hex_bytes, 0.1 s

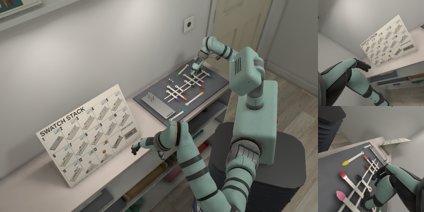R 218 1111 1236, -4 100 4, -73 0 -69, 21, tips 13 16 91, 14 62 92, 5 37 63. L -32 855 536, 0 100 0, 96 0 -29, 81, tips 13 10 103, 18 -89 104, 3 -90 105. Base. Camera 1184, 0 75 67, 100 0 0

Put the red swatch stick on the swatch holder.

8017FD830800800800CE180C8217FF8027F1800800800800800800800800800800000800800800800800800800800800800800800
